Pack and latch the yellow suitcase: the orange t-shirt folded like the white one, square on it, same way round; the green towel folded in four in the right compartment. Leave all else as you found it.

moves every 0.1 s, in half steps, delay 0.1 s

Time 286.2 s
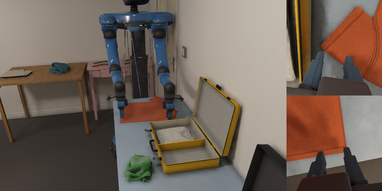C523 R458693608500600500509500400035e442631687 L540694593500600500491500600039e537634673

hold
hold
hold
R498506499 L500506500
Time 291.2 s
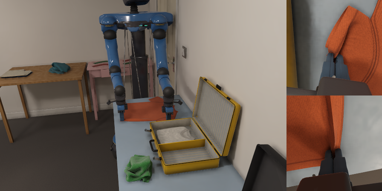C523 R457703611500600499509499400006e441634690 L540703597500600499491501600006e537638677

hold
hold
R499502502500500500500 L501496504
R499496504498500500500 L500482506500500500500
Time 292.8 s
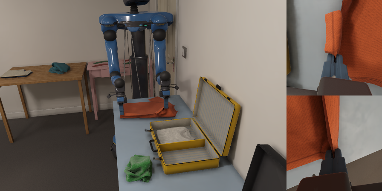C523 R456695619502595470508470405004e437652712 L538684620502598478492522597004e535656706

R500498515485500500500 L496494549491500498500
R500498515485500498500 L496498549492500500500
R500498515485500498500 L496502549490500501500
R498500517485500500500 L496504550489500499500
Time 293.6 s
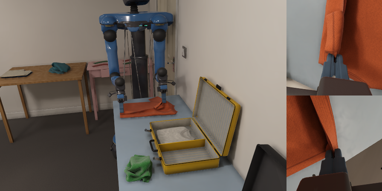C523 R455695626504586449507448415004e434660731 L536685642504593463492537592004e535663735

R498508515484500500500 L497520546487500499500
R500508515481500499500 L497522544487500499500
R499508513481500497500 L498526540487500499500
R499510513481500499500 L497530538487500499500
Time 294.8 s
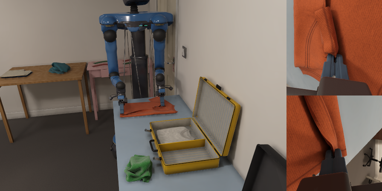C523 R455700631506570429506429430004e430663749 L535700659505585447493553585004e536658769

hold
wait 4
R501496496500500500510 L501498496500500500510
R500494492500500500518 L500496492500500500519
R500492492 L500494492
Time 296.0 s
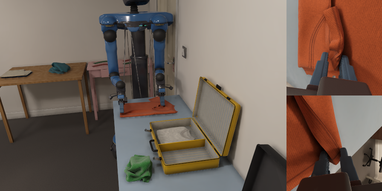C523 R455698630505571429506429430024e430663748 L535698657505585447493553585024e536659767

R499488511500500500504 L501488506500500500503
R499488513 L500488508
R498490517 L499488511
R498492517 L499490511
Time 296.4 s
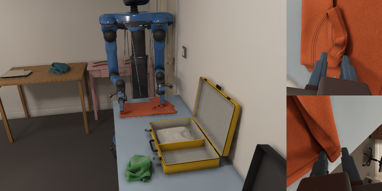C523 R455695631505571430506429430028e430663749 L535696658505585447493553585027e536659768

R499494513 L498492509
L499496504
R500500502
L500500500
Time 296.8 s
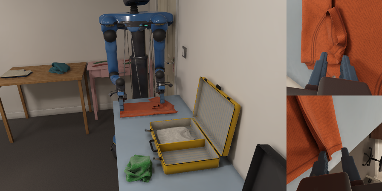C523 R455694634505571429506429430028e429663752 L534694660505585447493553585027e537658769

hold
R500498500
R500490500e500490500 L500490500e500490500
R500474500e500474500 L500472500e500474500
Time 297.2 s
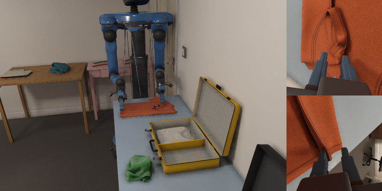C523 R455694634505571430506429429028e429663752 L535694660505585447493553585027e537658769

R500458500e500462500 L500458500e500462500
R500450500e500458500 L500452500e500458500
R500450500e500458500 L500450500e500458500
R500458500e500458500 L500456500e500458500
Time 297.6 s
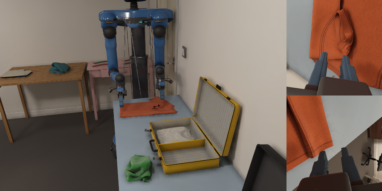C523 R455684634505571430506429430028e429656751 L535684660505585447493553585027e537651769

R500472500e499460502 L500472500e499458502
R500488500 L500488500e499476504
hold
hold
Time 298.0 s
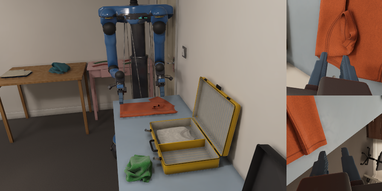C523 R455679634505571430506429429028e429648752 L535679660505585447493553585027e537643769

hold
hold
R500498502502500500500 L498504486502500500500
R499500504504500499504 L494508469504500501495
R500502506506500500500 L491514455507500502500
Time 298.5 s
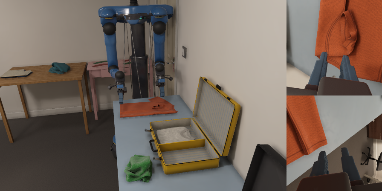C523 R455679634506571430506430429028e429648751 L534680659505585448493552585027e536644768

R500504508508500500506 L491522451508500500490
R499506513508500500500 L492526454508500500500
R498506517508500500508 L493528463509500502496
R499506521508500500500 L495530474509500502500
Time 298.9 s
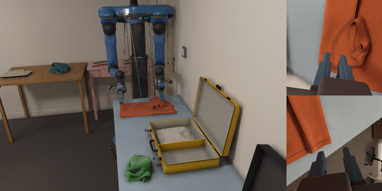C523 R454680636505575434506434425034e429648751 L533684648504588453493547588017e536647755

R498506523508500500500 L497534486506500500500
R499508527511500501500 L497544497507500504500
R498510532515500502500 L499548502508500506500
R499512535519500501500 L500542508508500508500
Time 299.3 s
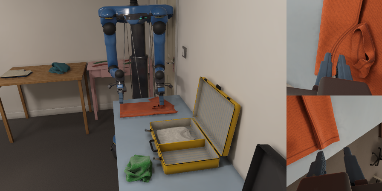C523 R454682642505579439507439421036e429648753 L532693645503591458492542591013e535648748

R499514537519500501500 L499530513508500508500
R499512535517500502500 L499516527506500507500
R498510532516500500500 L499506544506500507500
R498508532516500500500 L499500554508502506500
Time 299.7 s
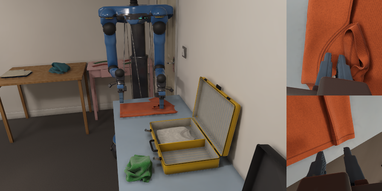C523 R454685649504587451507451413036e428648754 L531700648497593464490536593013e535648749

R498510532517500502500 L498500558508502506500
R498510532517498502500 L500500558508500506500
R498510532517500502500 L501500553510500506500
R498510532517500502500 L503500551512502505500
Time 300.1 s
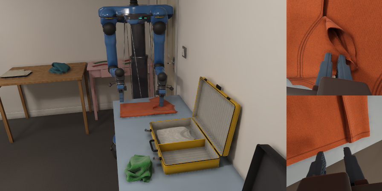C523 R453687656504593462508462408036e428648754 L531700660492595469488530595013e534646758

R498510532516500500500 L503498551512502505503
R498510532516500500500 L503494551511502503503
R497508530515500502500 L500490548513502501507
R499506527513500503500 L501482545513502501500
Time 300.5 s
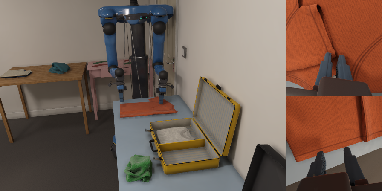C523 R453689664503597474508474404036e428648754 L532699672488597477489521597014e533644765

R500508525513500501500 L501472543511502501504
R500508523513500501500 L499470544511500501500
R498506523513500501500 L499476544513500501505
R497504521513500501500 L499486546511502501500
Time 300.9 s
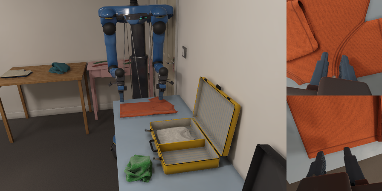C523 R452691669501599484508484402036e428648754 L532694682487598486490513599024e532643770

R499506519510500499500 L499496546508502500505
R499506519508500500500 L497502546508502498500
R499504521509500502500 L496506549508500498504
R499504519511500501500 L496512550508500500500
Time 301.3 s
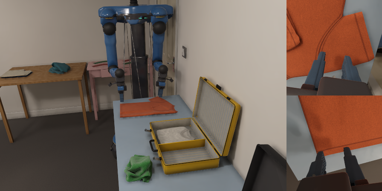C523 R452692674501600492508492401036e428648754 L531693692487599493491506599034e531641775

R498504517510500499500 L498516548506502500500
R499504513506500500500 L497516538506502500500
R500502508504500501500 L496512526
L499506513502500500500
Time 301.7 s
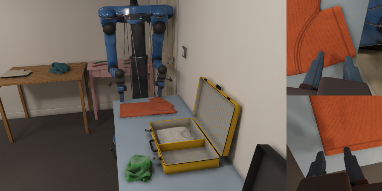C523 R452693677501600498508498400036e428648754 L531696702487599498492501600038e531637783

R500500502 L501502504500500500503
L500500500500500500500
R500500500
hold
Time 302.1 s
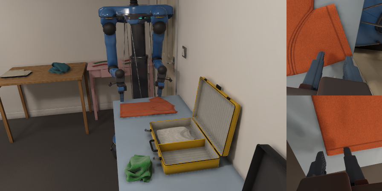C523 R452693678500600500508500400036e428648754 L530697704488599499492500600038e531636784

hold
hold
hold
R500504498 L500502500
R500512498 L500506500
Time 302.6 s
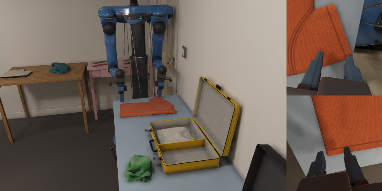C523 R452694678500600499508499400036e428648754 L530697704488599499492500600041e531636784

R497518497 L498510500
R497522497 L499512502
R497522495 L499514504
R497522495 L499514502
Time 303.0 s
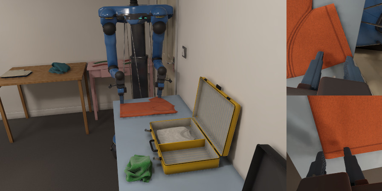C523 R451698677500600500508500400036e428648754 L530699704488599499492500600041e531636784

R497518497502500501500 L498510500
R498512499 L500506500
R500504498500500500500 L500504502
hold
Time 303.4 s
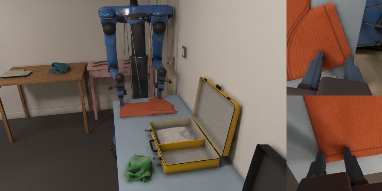C523 R450702677500600501508501400036e429648753 L530701704488599499492500600041e532636784

R500500500
hold
hold
L500502498
R500502500 L500504498
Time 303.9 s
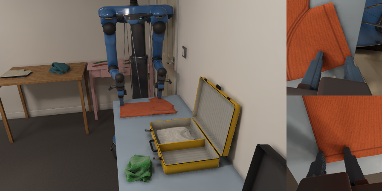C523 R451702676500600501508501400036e429648753 L530701704488599499492500600041e531636784

L500506500
L500506500
L498504500500500500497
R500502500 L498504500
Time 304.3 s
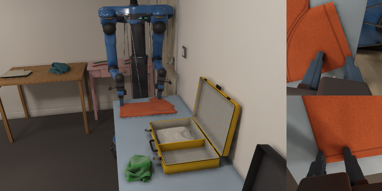C523 R451702676500600500508501400036e429648753 L530702704488599499492500600041e532636784

L500506500500500500490
L500506502500500500490
L500506502500500500490
L499506502502500500509
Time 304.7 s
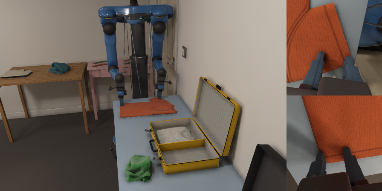C523 R450702676500600500508500400036e429648753 L530703704488599498492501600031e532636784

hold
hold
hold
R500500500
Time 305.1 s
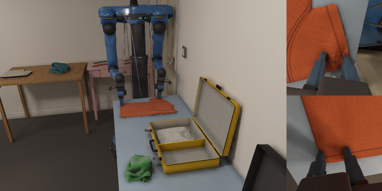C523 R451702676500600500508500400036e429648753 L530703704488599498492501600032e532636785

hold
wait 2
R500502500
hold
R500502500
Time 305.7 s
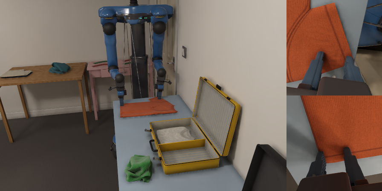C523 R450702677500600500508500400036e429648753 L530703704488599498491501600040e532636785

hold
R500502500 L500504500
R500504500
L500506500
hold
R501504498500500500496 L500506500502500501495
R501504496 L501506496
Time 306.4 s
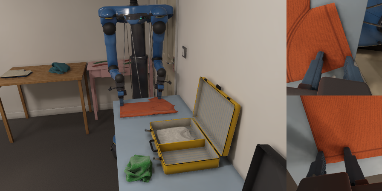C523 R450703677500600500508500400036e429648753 L530703704488599498492501600040e532636785

R500504494500500500490 L500506494500500500490
R500504494 L500506492
R500504494502500500496 L501506496502500501493
R500504494 L500506494
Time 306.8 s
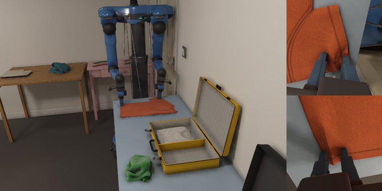C523 R451703675500600500508500400022e429648752 L530703703488599498492501600024e532637784

R500504494500500500496 L500506494502500500495
R500504494 L500506494
R500504494500500500495 L501504496502500501495
R500504494 L500506494
